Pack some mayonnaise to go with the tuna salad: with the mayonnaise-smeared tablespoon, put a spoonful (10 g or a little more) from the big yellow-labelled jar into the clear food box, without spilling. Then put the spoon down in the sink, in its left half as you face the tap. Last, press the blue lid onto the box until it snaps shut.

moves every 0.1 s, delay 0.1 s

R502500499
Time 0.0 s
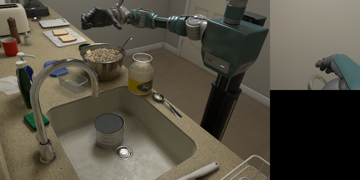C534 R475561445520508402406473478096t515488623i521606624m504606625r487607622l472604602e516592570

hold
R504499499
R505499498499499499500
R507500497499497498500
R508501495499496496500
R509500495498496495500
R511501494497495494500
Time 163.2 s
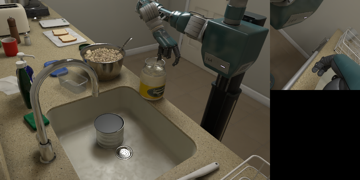C534 R544610481505600495572493431067t515506625i524588625m506588625r490540566l479539559e522576577

hold
hold
hold
hold
hold
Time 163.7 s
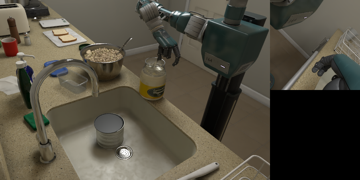C534 R544610481505600495572493431067t515506625i524588625m506588625r490540566l479539559e522576577

hold
hold
hold
hold
hold
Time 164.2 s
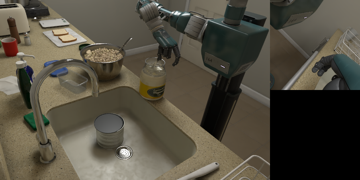C534 R544610481505600495572493431067t515506625i524588625m506588625r490540566l479539559e522576577

hold
hold
hold
hold
hold
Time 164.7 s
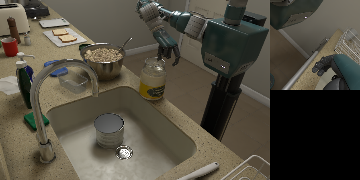C534 R544610481505600495572493431067t515506625i524588625m506588625r490540566l479539559e522576577

hold
hold
hold
hold
hold
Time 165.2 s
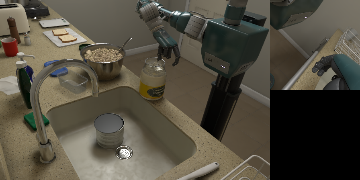C534 R544610481505600495572493431067t515506625i524588625m506588625r490540566l479539559e522576577

hold
hold
hold
hold
hold
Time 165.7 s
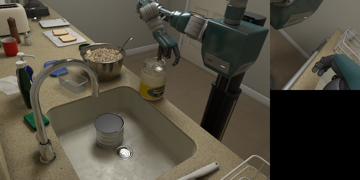C534 R544610481505600495572493431067t515506625i524588625m506588625r490540566l479539559e522576577

hold
hold
hold
hold
hold
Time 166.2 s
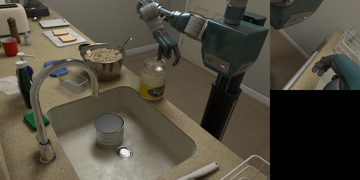C534 R544610481505600495572493431067t515506625i524588625m506588625r490540566l479539559e522576577

hold
hold
hold
hold
hold
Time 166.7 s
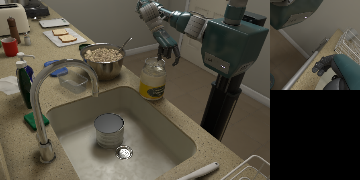C534 R544610481505600495572493431067t515506625i524588625m506588625r490540566l479539559e522576577

hold
hold
hold
hold
hold
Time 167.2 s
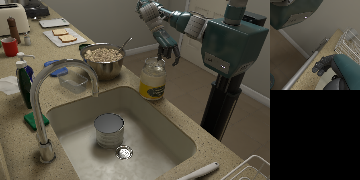C534 R544610481505600495572493431067t515506625i524588625m506588625r490540566l479539559e522576577

R502499500
R503499502
R503499503
R503499503
R502499503
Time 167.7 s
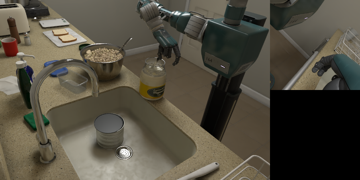C534 R545610482505600495572493431067t515506625i524588625m506588625r490540566l479539559e523576578

R501499503
R500499503
R500499503
R500499503
R500500502
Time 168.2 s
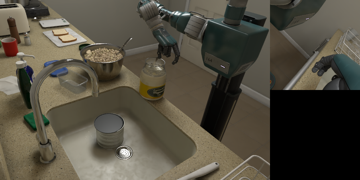C534 R544609484505600495572493431067t515506625i524588625m506588625r490540566l479539559e524577580

R500500501
Rt501500500
hold
hold
hold
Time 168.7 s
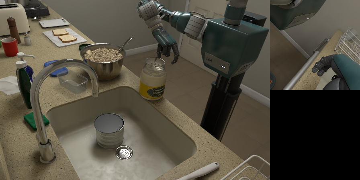C534 R544609484505600495572493431067t515506625i524588625m506588625r490540566l479539559e524577580

hold
hold
hold
hold
hold
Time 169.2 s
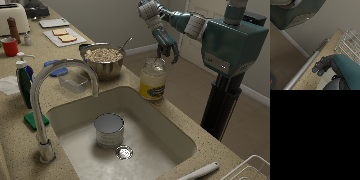C534 R544609484505600495572493431067t515506625i524588625m506588625r490540566l479539559e524577580

hold
hold
hold
hold
hold
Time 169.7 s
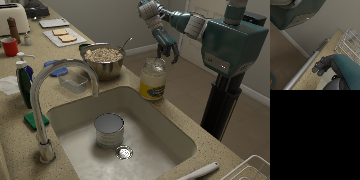C534 R544609484505600495572493431067t515506625i524588625m506588625r490540566l479539559e524577580

hold
hold
hold
hold
hold
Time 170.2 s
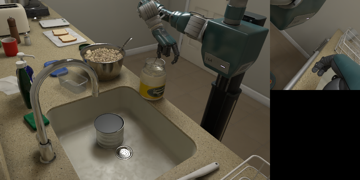C534 R544609484505600495572493431067t515506625i524588625m506588625r490540566l479539559e524577580

hold
hold
hold
hold
hold
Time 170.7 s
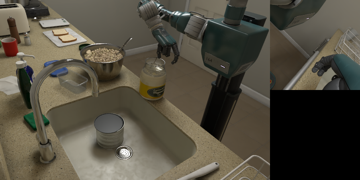C534 R544609484505600495572493431067t515506625i524588625m506588625r490540566l479539559e524577580

hold
hold
hold
hold
hold
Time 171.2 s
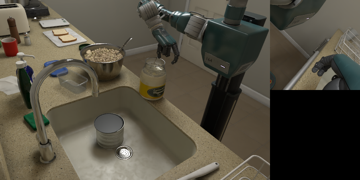C534 R544609484505600495572493431067t515506625i524588625m506588625r490540566l479539559e524577580

hold
hold
hold
hold
hold
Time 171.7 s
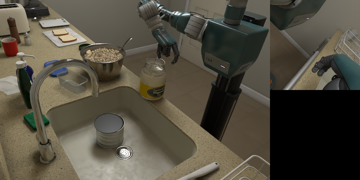C534 R544609484505600495572493431067t515506625i524588625m506588625r490540566l479539559e524577580

hold
hold
hold
hold
hold
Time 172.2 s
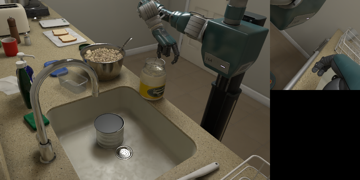C534 R544609484505600495572493431067t515506625i524588625m506588625r490540566l479539559e524577580

hold
hold
hold
hold
hold
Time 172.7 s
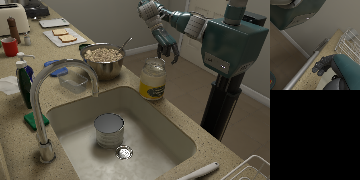C534 R544609484505600495572493431067t515506625i524588625m506588625r490540566l479539559e524577580

hold
hold
hold
hold
hold
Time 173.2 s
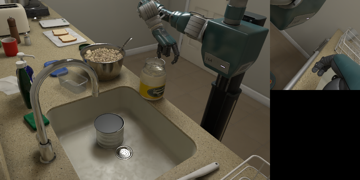C534 R544609484505600495572493431067t515506625i524588625m506588625r490540566l479539559e524577580

hold
hold
hold
hold
hold
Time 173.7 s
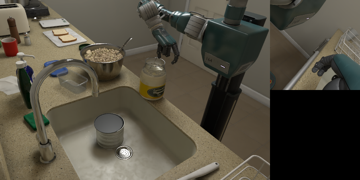C534 R544609484505600495572493431067t515506625i524588625m506588625r490540566l479539559e524577580

hold
hold
hold
hold
hold
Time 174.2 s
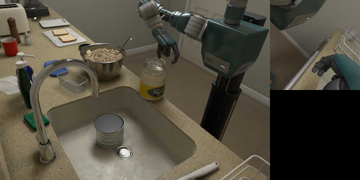C534 R544609484505600495572493431067t515506625i524588625m506588625r490540566l479539559e524577580

hold
hold
hold
hold
hold
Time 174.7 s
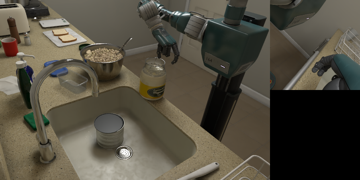C534 R544609484505600495572493431067t515506625i524588625m506588625r490540566l479539559e524577580

R501500499
R499500499
R499499499
R499499499
R499500499
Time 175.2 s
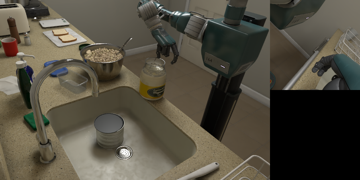C534 R543609484506600495572493431067t515506625i524588625m506588625r490540566l479539559e524577580

R498500499
R498500499
R499499499
R499499499
R499499499
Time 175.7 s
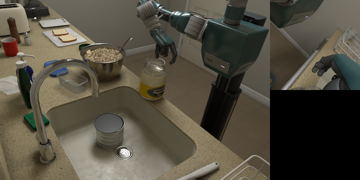C534 R541609483505600495572493431067t515506625i524588625m506588625r490540566l479539559e524577579

R500500499
hold
hold
hold
hold
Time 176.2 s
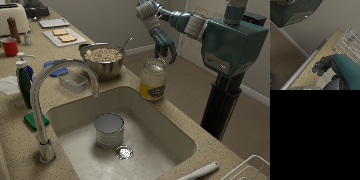C534 R541609483505600495572493431067t515506625i524588625m506588625r490540566l479539559e524577579

hold
hold
hold
hold
hold
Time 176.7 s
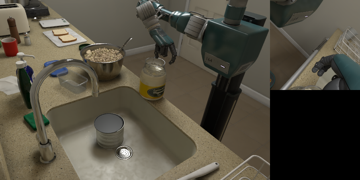C534 R541609483505600495572493431067t515506625i524588625m506588625r490540566l479539559e524577579

hold
hold
hold
hold
hold
